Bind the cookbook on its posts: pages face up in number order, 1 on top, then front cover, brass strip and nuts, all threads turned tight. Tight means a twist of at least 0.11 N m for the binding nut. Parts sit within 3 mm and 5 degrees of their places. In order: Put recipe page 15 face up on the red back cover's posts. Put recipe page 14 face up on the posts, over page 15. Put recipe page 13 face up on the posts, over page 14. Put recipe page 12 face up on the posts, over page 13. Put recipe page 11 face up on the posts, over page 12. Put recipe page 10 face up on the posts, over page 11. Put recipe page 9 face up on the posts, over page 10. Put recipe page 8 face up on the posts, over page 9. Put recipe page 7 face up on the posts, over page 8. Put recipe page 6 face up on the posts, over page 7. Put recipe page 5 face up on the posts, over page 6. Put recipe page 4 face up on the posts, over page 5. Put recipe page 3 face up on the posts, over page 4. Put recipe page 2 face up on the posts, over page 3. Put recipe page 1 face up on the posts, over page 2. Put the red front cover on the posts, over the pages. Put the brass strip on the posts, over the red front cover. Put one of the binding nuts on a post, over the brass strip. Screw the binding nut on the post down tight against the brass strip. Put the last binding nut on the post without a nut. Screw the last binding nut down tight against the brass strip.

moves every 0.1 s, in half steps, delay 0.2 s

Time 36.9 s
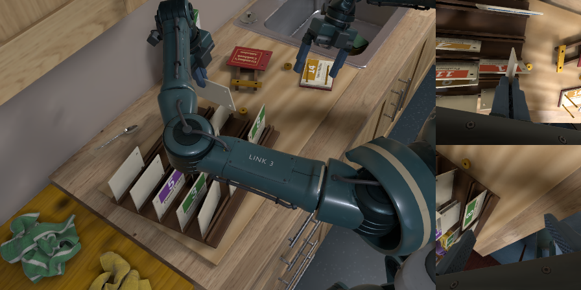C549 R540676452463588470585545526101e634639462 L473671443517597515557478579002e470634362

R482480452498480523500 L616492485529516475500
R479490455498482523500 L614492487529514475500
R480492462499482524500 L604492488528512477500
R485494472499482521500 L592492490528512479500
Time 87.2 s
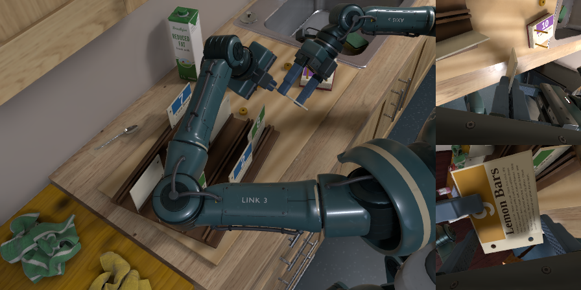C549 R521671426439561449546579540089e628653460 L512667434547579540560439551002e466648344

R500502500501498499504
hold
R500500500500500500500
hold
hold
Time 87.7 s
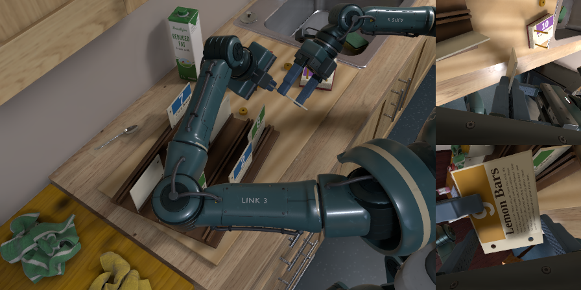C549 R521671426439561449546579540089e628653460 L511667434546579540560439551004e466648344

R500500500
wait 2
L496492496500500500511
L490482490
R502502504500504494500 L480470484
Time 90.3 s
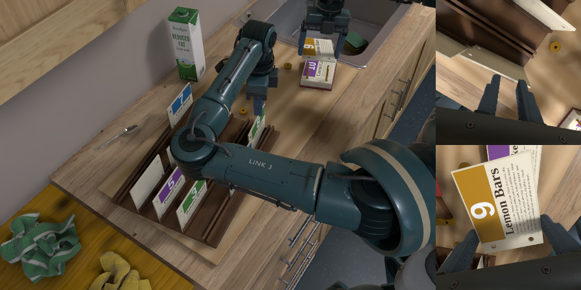C549 R550689488490599492598509484089e622635459 L504687436500600500495500600024e473645369

R507506513507514490500 L499500499500394500500
R504502507505508494500 L500500500500400500500e500496500
L501500501500414500500
R500500500 L500500500500450500500
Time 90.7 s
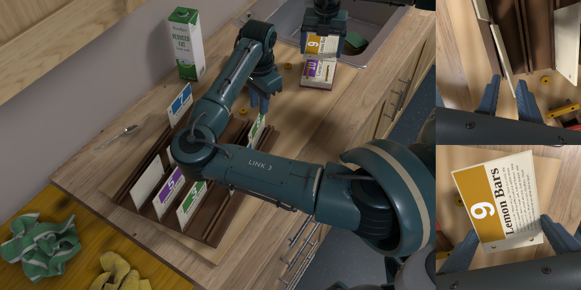C549 R552692493499600500596501472089e619635457 L504688435500600500432500573024e473645369

hold
hold
hold
R498506496 L501514499501500499494
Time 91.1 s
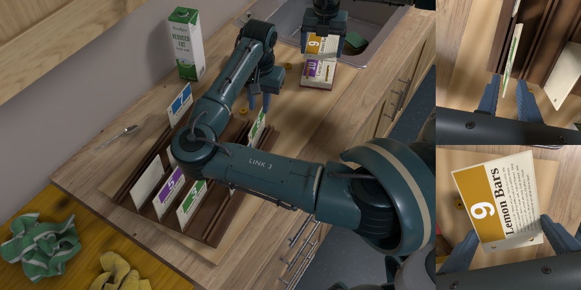C549 R552692493500600501596500471089e619635457 L504688436499600500408499539024e473645369

R497514492 L500528497
R495516487 L499536499
R495514490499500501500 L499538501
R497514494 L500532500
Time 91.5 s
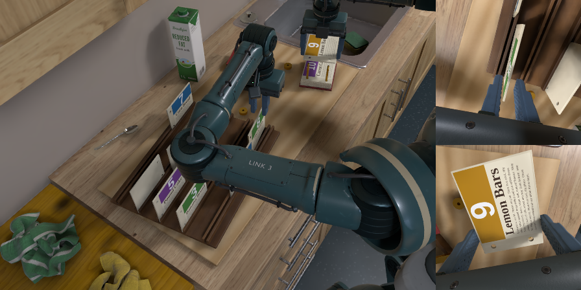C549 R552693492500600501596501471089e619635458 L504691435500600500408500539018e472646368

R500514497 L500520500500498500482
R500514500 L500510500
R500516500 L501504501
R500514500 L501502501
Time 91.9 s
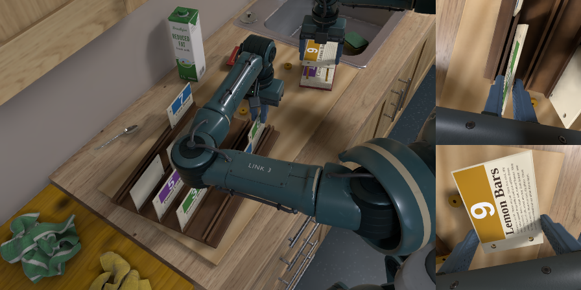C549 R551697491499600500596501471089e619637458 L504698435500600500408500539005e472649368

R500512500
hold
hold
R501502501500500497500
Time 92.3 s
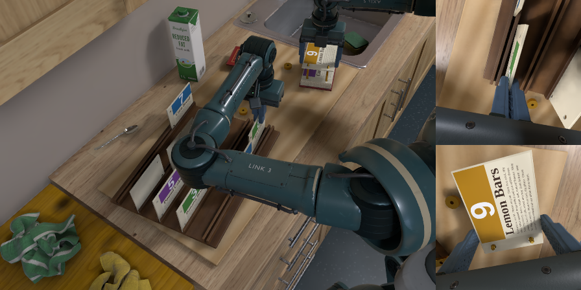C549 R551699491498600500596502471089e619638458 L504698435500600500408499539002e472649368

R503496503
hold
R499500501
R499506501
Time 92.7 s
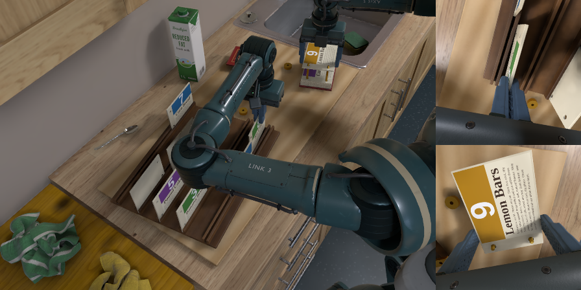C549 R551698491500600500596501471089e619638458 L504698435500600500408500539002e472649368

R500510500
R500508500
hold
hold
R500502500
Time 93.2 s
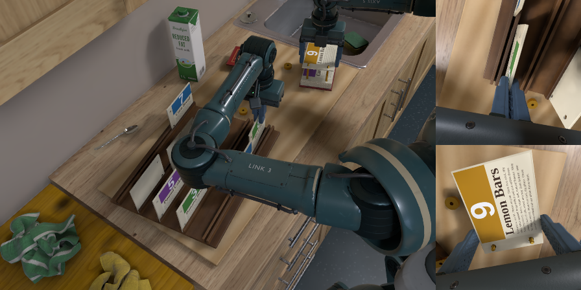C549 R551699491500600500596500471089e619638458 L504698435500600500408500539002e472649368

R500496500503500500500
hold
R500500500
R500506500
R500510500
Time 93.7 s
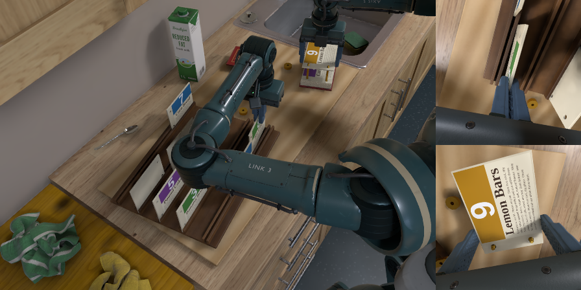C549 R551698491500600501596501471089e619638458 L504698435500600500408500539002e472649368

R500508503
hold
R500500500
hold
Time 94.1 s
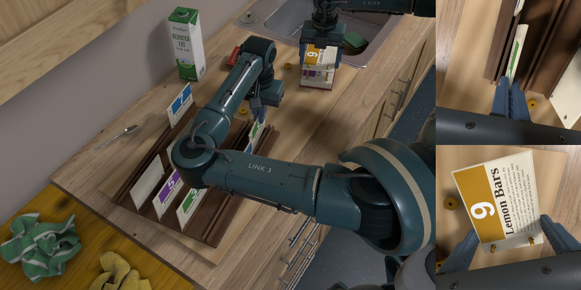C549 R551700491500600501596501471089e619639458 L504698435500600500408500539002e472649368

R500502500 L500500500
R500510500 L500492500
R500520500 L500480500
R500528500 L500458500
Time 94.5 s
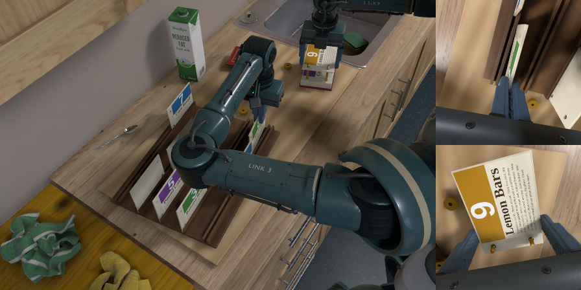C549 R551700491500600501596501471089e619639458 L504698435500600500408500539002e472649368

R500534500 L500440500
R500532500 L500432500
R500524500500500500512 L500434500e502466507
R500512500 L500452500
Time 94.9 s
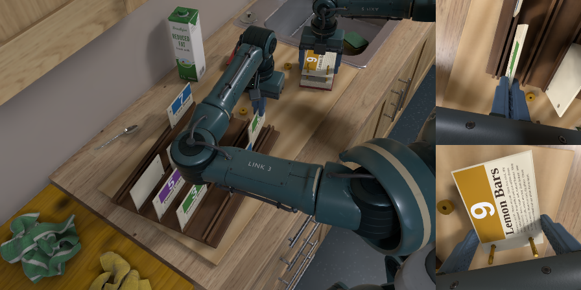C549 R551707491500600501596501471089e619642458 L504687435500600501408500539002e472645369

R500506500 L499472499
L500488500
L500496500
hold
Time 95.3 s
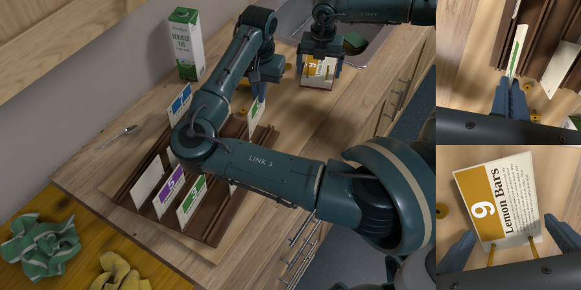C549 R551709491500600501596501471101e618643458 L504678435500600501408500539002e473641369

hold
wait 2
R498488496499500501500 L503490503498498496500
R497474492499500504500 L506482505498496487500
R492448482502498510500 L512478508498494479500
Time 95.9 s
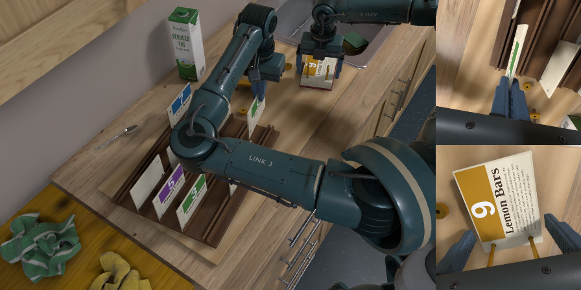C549 R551709491500600501596501471101e618643458 L504678435500600500408500539002e473641369

R486428468502496516500 L514482511496490475500
R482420450502492524500 L517486516495488470500
R478426436504492528500e558462511 L520490522495488470500
R475434427504492531500e554464507 L525490526495488470500
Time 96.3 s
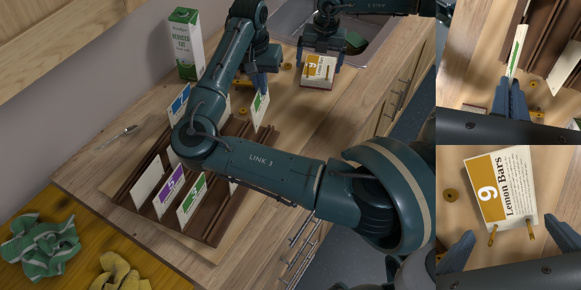C549 R549699487492600502596508473101e624638460 L506674437514599499407514534002e473641371

R472440422504492531500e545476504 L526490528495490470500
R469442419504492531500e538484503 L525488529492490471500
R471444420504492531500e530482501 L523488528492488471500
R472442419505492532500e525482499 L522488526492488471500
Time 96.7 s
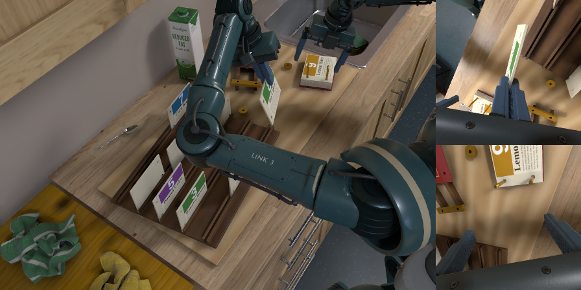C549 R543682469467594504592533480101e637630461 L512671443539592496411539523002e476644376

R471444420507492531500 L519490523492490471500
R465450423507492531500 L519490521492490471500
R460462429507492531500 L516492515491490472500
R453482445505494527500 L510494510492494479500
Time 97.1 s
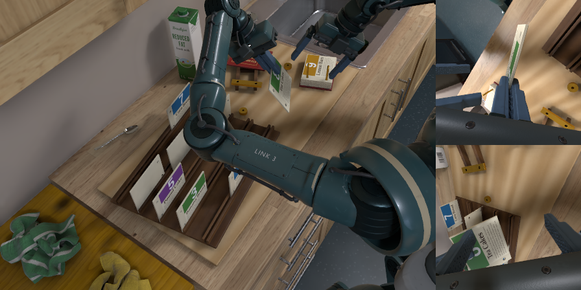C549 R537669451445583505583555488101e641626461 L517669449559581495420559513002e479647381

R451502459505496521500 L506496505495496487500
R461512477503498514500 L503498503498498493500
R476510488502498507500
R489506498
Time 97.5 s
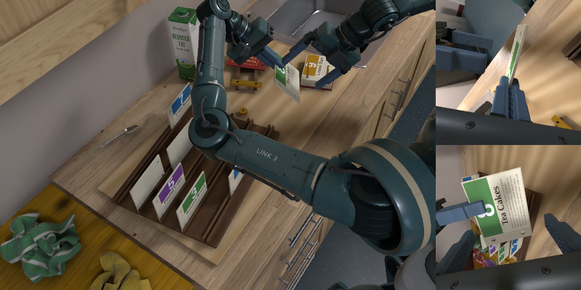C549 R528666440432573506572569493101e637627461 L519667451569572494429570506002e480648382

hold
hold
hold
hold
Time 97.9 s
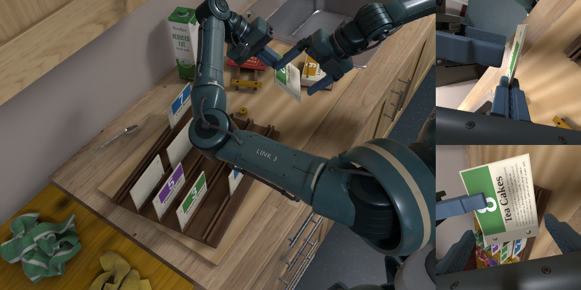C549 R525668439429571506570571494101e634628461 L519667451570571494429571506002e480649382

R493508502
R486516500
R483518501500500503500
R486516500500502503483
R493510502
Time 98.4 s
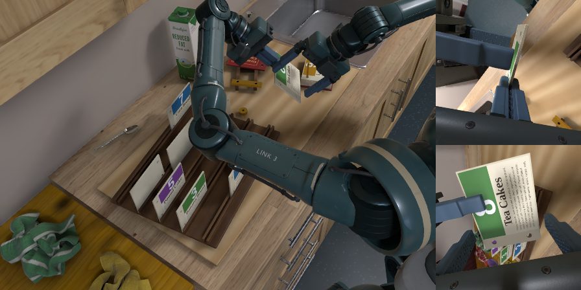C549 R523670439429570506570571494101e633629461 L519667451570571494429571506002e480649382

R497504500
R499502501500500500500
hold
R500502500500500500493 L500498500
R500502500500500500504
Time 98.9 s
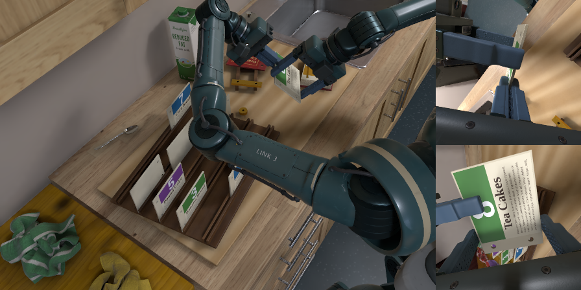C549 R521672439428569506569572494089e631631461 L519667451570571494429570506002e480649382

L500498500499500499511
hold
hold
hold
R500498500
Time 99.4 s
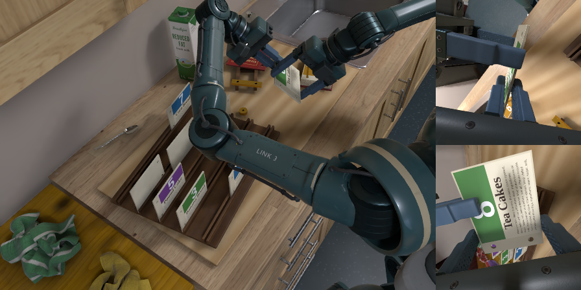C549 R521672439428570506569572494089e631631461 L519667451571571494430571506013e480649382

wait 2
L494494500500500500511
L483484501
L468472502501500501500
R501500501 L456466506504500504500e502468504
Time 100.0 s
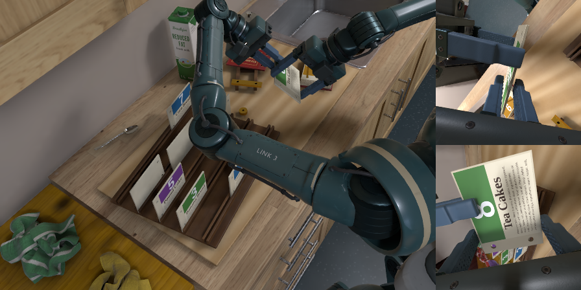C549 R521672439428569506569572494089e631631461 L518666451571571494430571506020e480648382

R506504511498500496500 L445474509513502510500e499468501
R513510524497502489500 L437490512520504516500e497476494
R527516547494504478500e503498500 L427514516525504520500e493486490
R540522568492506468500e508492500 L420532521528506523500e491494486
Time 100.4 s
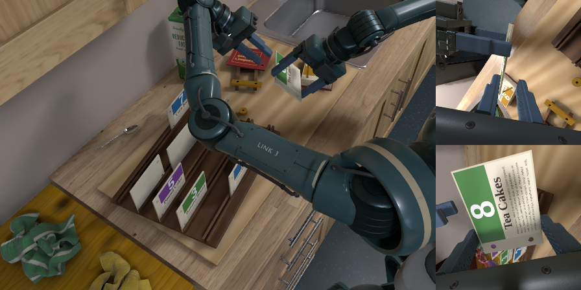C549 R522672441430571506571570493089e632631461 L507660452567574498426567512024e481643383

R548526581492506465500 L413542522528506523500
R552528590493508463500 L407542523529506525500
R554530595492508462500 L404544523528506526500
R554530595492510462500 L406544524528506526500
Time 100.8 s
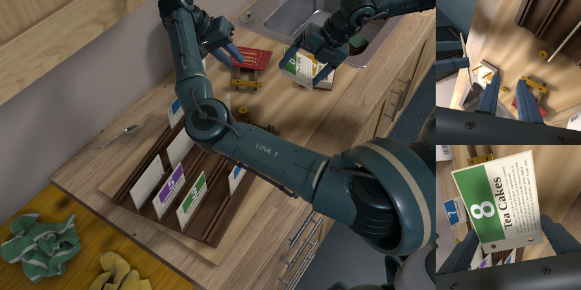C549 R531677456449586505585551486089e634630461 L489667457554584512417549527024e479641381

R554532595495510462500 L407550525528506526500
R554534592496508463500 L410552522525506526500
R549540585496508463500 L421546519525506526500
R545544578496510466500 L434538518523508528500
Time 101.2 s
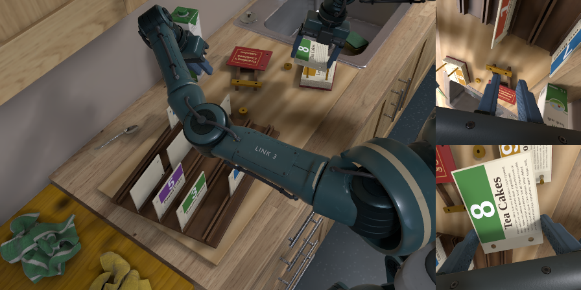C549 R543684477476597502594524478089e631631461 L468678462538588528412526539024e478643380

R530528553499508475500 L455526513519506523500
R519512532501504484500 L473512508513502515500
R510502515501502493500 L489504503507500507500
hold
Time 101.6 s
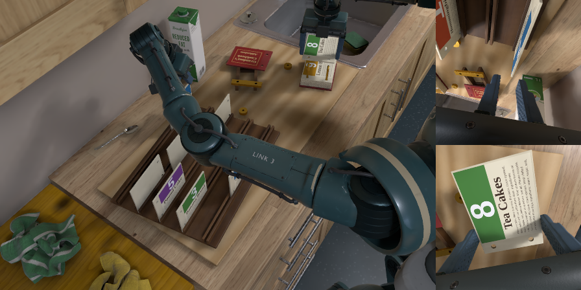C549 R552692492499600500596501472089e619634458 L455685465523589540411502546024e477647376

hold
hold
R497506497 L499516499500500500494
R496514493 L499534499
R495516490500502500500 L499544499e498514490
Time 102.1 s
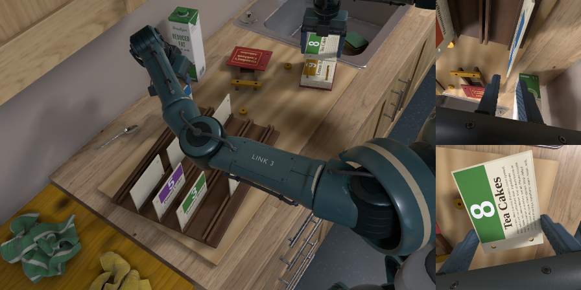C549 R552692493499600500596501471089e619634457 L455686465522588542411500546024e476648376

R497514489 L501546499
R498514493 L501536499
R499514499 L500526500500500500482
R500516500 L499514501
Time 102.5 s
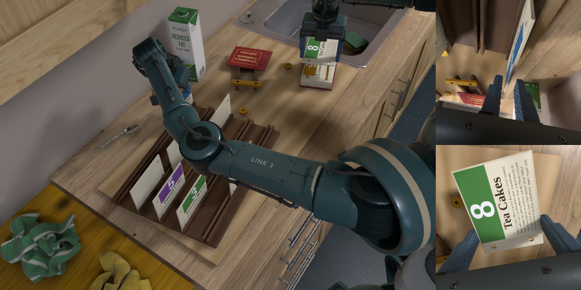C549 R551695491499600501596501470089e619635458 L454694465522588542411500546018e476650375

R500516500 L500506500
R500514500
R499512501
hold
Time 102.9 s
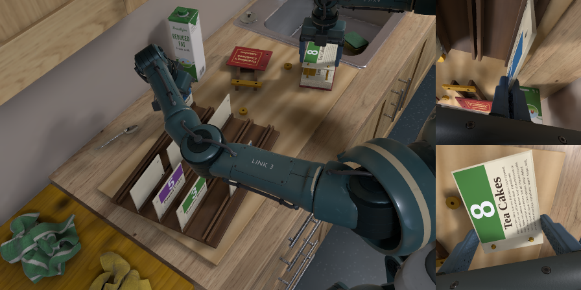C549 R551698491499600500596501470089e619637458 L454697465521588542411500546003e476652375

R500502500
hold
hold
R500508500 L500492500
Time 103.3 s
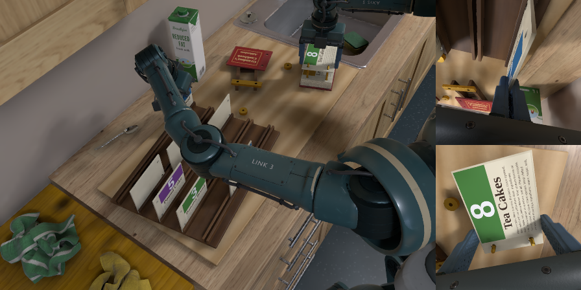C549 R551700491499600500596501471089e619638458 L455697465521588542411500546003e476652375

R500518500 L500480500
R500528500 L500456500
R500532500 L500438500
R500528500 L500432500
R500520500500500500512 L500434500
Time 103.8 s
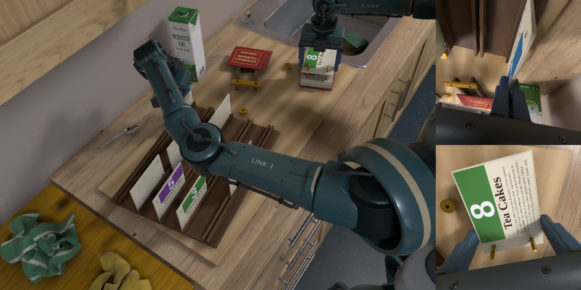C549 R551704491500600500596501470089e619640458 L455693465522588542411500546003e476650375

R500510500 L500450500
R500504500 L500470500
L500488500
hold
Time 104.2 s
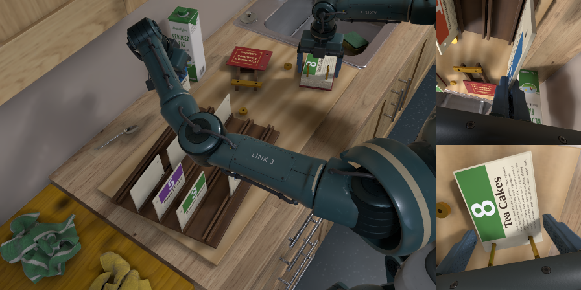C549 R551708491499600500596501471101e618642458 L454679465521588542411500546003e476643376

hold
R500500500
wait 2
R500490500 L508490500500498494500
R499474499 L518480501500494486500
R496448493500498506500 L531476505496490477500
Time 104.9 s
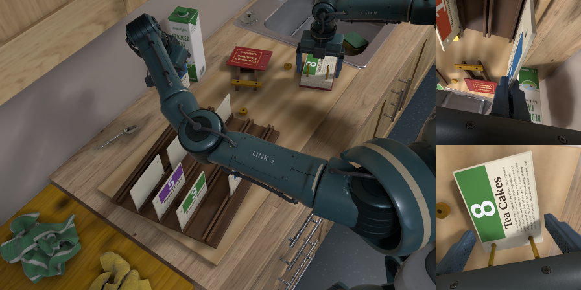C549 R551708491500600500596501470101e618642458 L455678465522588542411501546003e476643376

R488426483502498510500 L547480509495486470500
R477414472502496516500 L565486509493484466500e498504496
R463412457502492524500 L578492510493486466500
R455422446504490531500 L588492512493486466500
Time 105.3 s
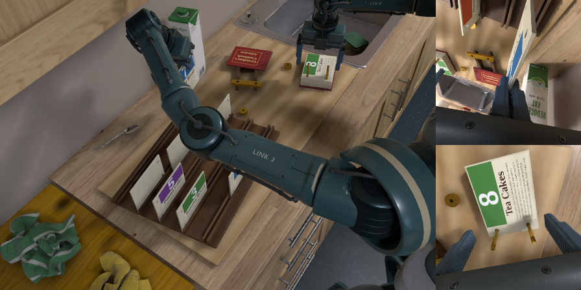C549 R550698489496600501596505471101e621637459 L461673466532585542409515539003e477643378

R450432439505488532500e530470503 L597490514492486465500
R449436438505488532500e521472501 L598488515492488465500
R446436435505490532500 L599490514491488466500
R443444435505490532500 L592490513489488465500
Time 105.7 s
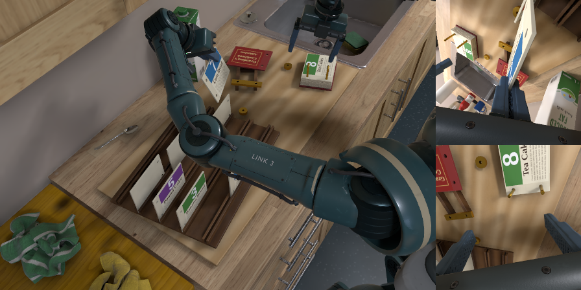C549 R539678476472596503594529480101e629628460 L483671469551575542414544525003e477648376

R437452438507490534500 L582490512489490465500
R432472447507492531500 L568490509488490466500
R432492458506492525500 L553492508488490466500e504512504
R448506473503494517500 L536494506489492473500e503508500
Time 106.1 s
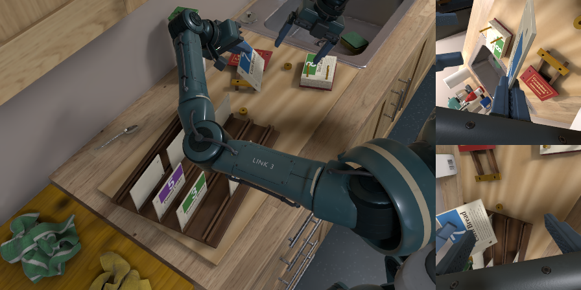C549 R528668464451587505586549488101e630626459 L501669472563565541424564515003e478652377

R468508484502498510500 L520496502494496483500
R487506493500500506500 L510498501497498492500
R496502499
hold
